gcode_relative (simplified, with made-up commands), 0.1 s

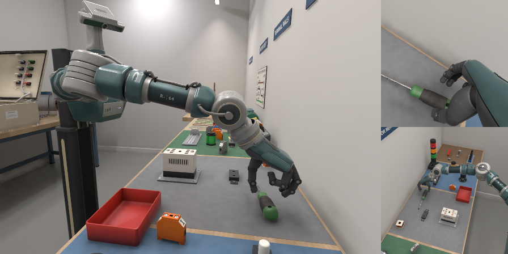R 749 -264 63, -3 14 -99, 98 18 -1, 52, tips 15 13 125, 24 80 125, 6 81 125, -10 41 66, -21 39 59. Base. Camera 713 -770 302, -30 94 -19, 95 30 0

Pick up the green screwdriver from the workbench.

G91 G1 X0.0 Y0.0 Z0.0 A0.0 B0.0 C0.0 S52.4
